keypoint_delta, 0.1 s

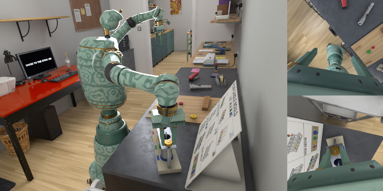R 54 429 583, -1 100 0, -100 -1 -5, 28. L 108 201 1542, 0 100 0, 24 0 -97, 110. Base. Camera 569, -3 38 92, 100 8 0

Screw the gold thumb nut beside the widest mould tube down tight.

R500500500471499488530499510 L500500500 B500500500
